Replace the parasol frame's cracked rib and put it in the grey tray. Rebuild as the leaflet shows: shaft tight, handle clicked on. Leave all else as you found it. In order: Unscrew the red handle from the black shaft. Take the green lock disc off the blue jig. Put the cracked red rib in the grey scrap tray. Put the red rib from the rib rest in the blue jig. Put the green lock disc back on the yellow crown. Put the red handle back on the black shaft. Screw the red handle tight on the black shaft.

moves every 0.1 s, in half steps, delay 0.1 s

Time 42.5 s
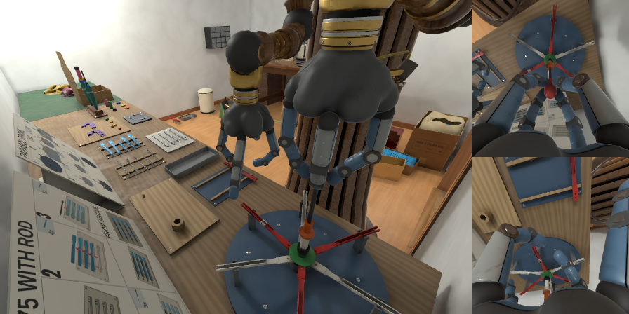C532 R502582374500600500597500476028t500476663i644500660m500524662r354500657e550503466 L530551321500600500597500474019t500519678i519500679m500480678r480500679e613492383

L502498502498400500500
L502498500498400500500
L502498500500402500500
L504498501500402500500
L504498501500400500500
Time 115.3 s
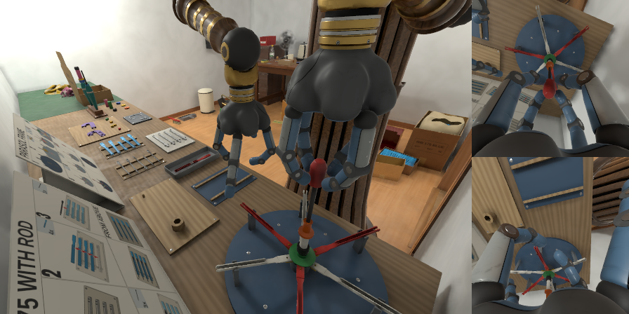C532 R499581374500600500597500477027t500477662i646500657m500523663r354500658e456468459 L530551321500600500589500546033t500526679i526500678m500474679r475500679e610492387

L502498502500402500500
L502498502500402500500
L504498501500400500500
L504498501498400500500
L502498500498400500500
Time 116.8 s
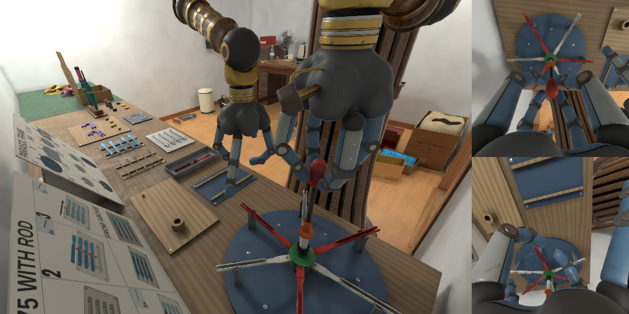C532 R499581373500600500597500477027t500477662i646500657m500523663r354500658e456468458 L529551321500600501402500481027t500523679i523500679m500477679r478500679e602491396

L504498501498452500500t500496500i495500500m500506500r505500500
L504498501500486500500t500496500m500506500r505500500
Lt500499499i498500499m500503498r503500498
Lt500493496i490500494m500511493r511500494
L502500502500512500500t500488493i482500489m500519488r518500489
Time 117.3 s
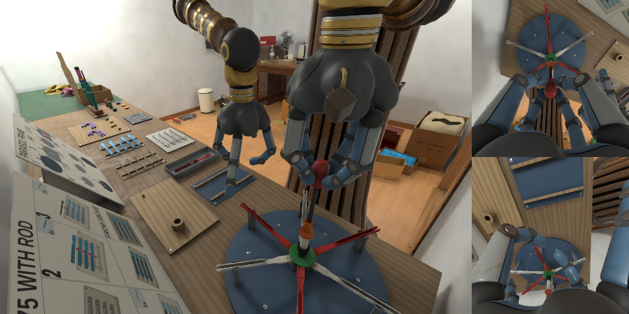C532 R499581373500600500597500477027t500477662i646500657m500523663r354500658e456468458 L530551321500600500408500460021t500521679i521500679m500481679r481500679e601491396

L502498502500550500500t500485492i479500488m500522487r522500487
L502496500500586500500t500486492r521500487
L504496501500598500500
L504498501500600500500
L504498501500600502500
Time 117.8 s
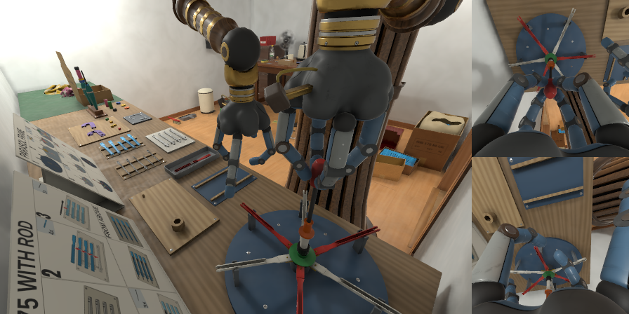C532 R499581373500600500597500477027t500477662i646500657m500523663r354500658e456468459 L529551321501600500405501532019t500520678i520500678m500481678r481500678e604491394

L504498501500600502500
L504498503502600500500
L502498500500600500500e498496488
L502498500500600500500
L502498502500600500500
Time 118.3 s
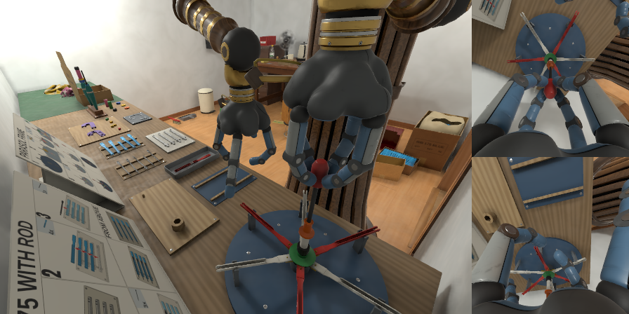C532 R499581373500600500597500477027t500477662i646500657m500523663r354500658e456468459 L529551321500600500471500596019t500520678i520500678m500481678r481500678e607492391

L504498501500600500500
L504498501500598500500
L504498501502598500500
L504498501500600500500
L504498501500600500500
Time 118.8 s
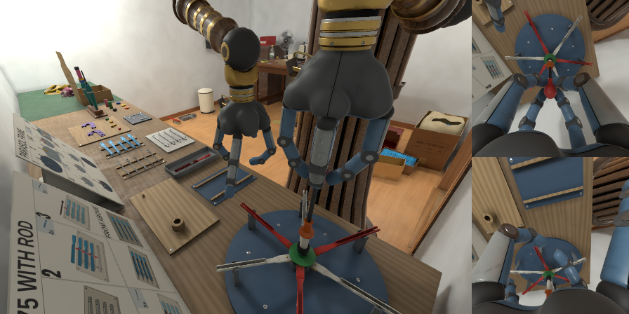C532 R499581373500600500597500477027t500477662i646500657m500523663r354500658e456468459 L529551321500600500561500579019t500520678i520500678m500481678r481500678e610492388

L502498502500600498500
L502498502500600498500
L504498501500600500500
L504498501500600500500
L504498501500600500500
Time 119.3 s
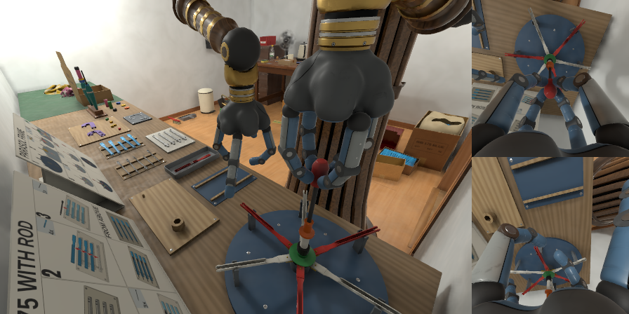C532 R499581373500600500597500477027t500477662i646500657m500523663r354500658e456468459 L529551321500600500600500496019t500520678i520500678m500481678r481500678e612492385

L504498503500600500500
L504498501500598500500
L502498500500598500500
L502498502500600500500
L504498503500600500500
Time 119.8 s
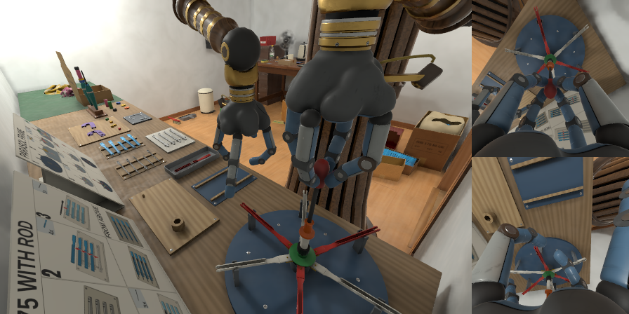C532 R499581373500600500597500477027t500477662i646500657m500523663r354500658e456468459 L529551321500600500555500417019t500520678i520500678m500481678r482500678e615492381

L504498501500600500500t500488493i483501490m501518490r518500490
L504498501500600500500t500495497i493500496m500508496r508500496e500496488
L502498500500600500500t500501500i501500500m500499500r499500500
L502498502500574500500t500501500r499500500
L504498501500532500500t500501500i501500500m500498500r499500500
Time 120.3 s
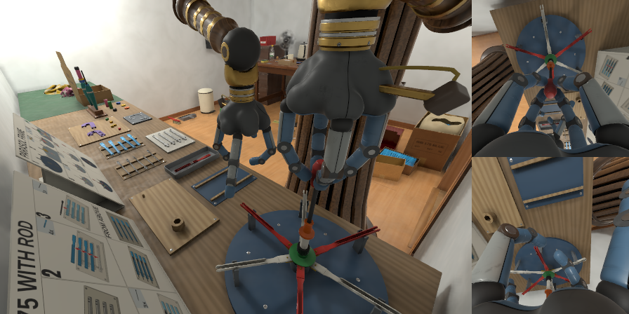C532 R499581373500600500597500477027t500477662i646500657m500523663r354500658e456468459 L529551321500600500471500404022t500522679i522500678m500480679r480500679e616491378

Lt500502500i502500500m500498500r498500500
Lt500503499i503500499m500497499r497500499
hold
Lt500501500i501500500m500498500r498500500
Lt500499500
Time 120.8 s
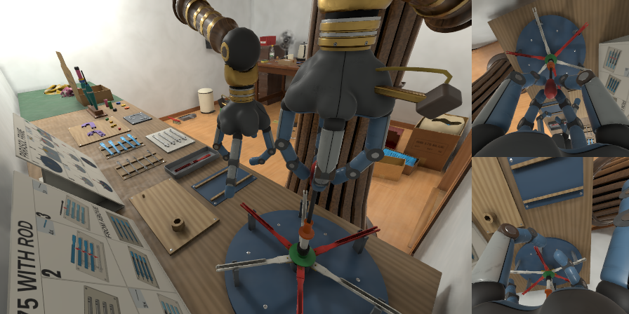C532 R499581373500600500597500477027t500477662i646500657m500523663r354500658e456468459 L529551321500600500469500405029t500525678i525500678m499477678r477500678e616491378

L504498503500488502500
L504498503500450502500
L504498501500414500500
L502498500500402500500
L502500502500400500500t500501500m500499500r499500500
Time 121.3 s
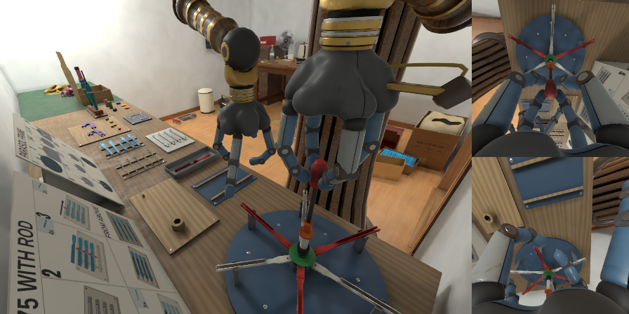C532 R499581373500600500597500477027t500477662i646500657m500523663r354500658e456468459 L530551321500600500522500402028t500524678i524500678m499476678r476500678e615492380

L502500502500400500500
L502498502500400500500t500501501i501500500m500499500
L502498500500400500500t500501501m500499500r499500500
L504498501500402500500i501500501
L504498503500402500500
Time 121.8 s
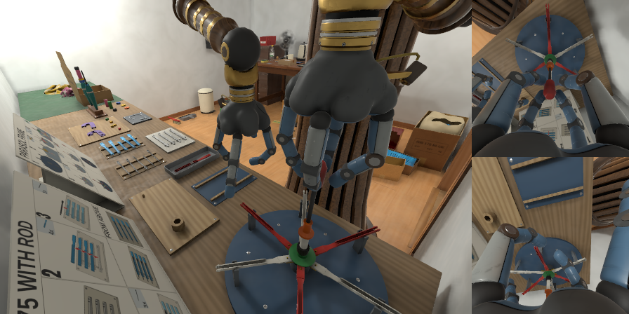C532 R499581373500600500597500477027t500477662i646500657m500523663r354500658e456468459 L529551321500600500592500461031t500525679i525500678m499475678r475500678e613492384

L502498500500400500500
L502498500500400500500
L502498502500400500500
L504498501500400500500
L504498501500400500500
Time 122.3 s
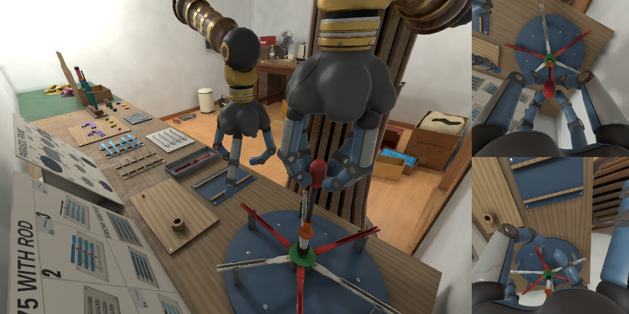C532 R499581373500600500597500477027t500477662i646500657m500523663r354500658e456468459 L529551321500600500585500553031t500525679i526500679m499475678r475500678e611492386

L504498503500402500500
L504498501500402500500
L502498500500400500500
L502498502500400500500
L502498502500400500500
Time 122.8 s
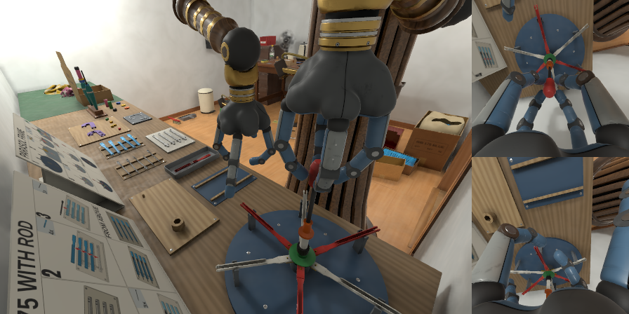C532 R499581373500600500597500477027t500477662i646500657m500523663r354500658e456468458 L529551321500600501506499600031t500525679i526500679m499475678r475500678e608492389

L502498500498400500500e482496513
L502498500498402500500
L504498503500402500500
L504498503500400500500
L504498503498400500500
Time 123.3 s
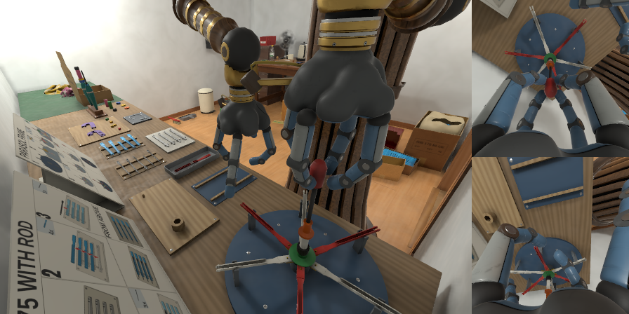C532 R499581374500600500597500477027t500477662i646500657m500523663r354500658e456468458 L529551321500600501422500563031t500525679i526500679m499475678r475500678e605491393

L504498501498400500500
L504498501500400500500t500499500i498500500m501501500r501500500
L502498502500402500500t500495500i495500500m501504500r504500500
L502500502500402500500i494500499
L504498501498426500500t500495500i494500499m500504500r504500500
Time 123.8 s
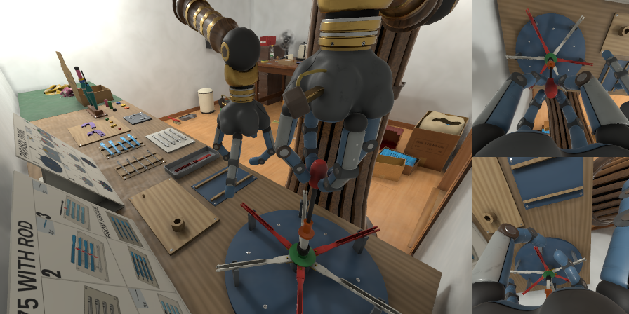C532 R499581373500600500597500477027t500477662i646500657m500523663r354500658e456468458 L529551321500600501404500474024t500521679i522500679m500477679r477500679e601491396

L504498503498468500500t500495500i495500500m500504500r504500500
L502498502t500499500i499500500m500501500r501500500
Lt500494496i491500495m499509495r509500495
Lt500489493i483500489m499517490r517500490
Lt500485491i479500487m499521487r521500487
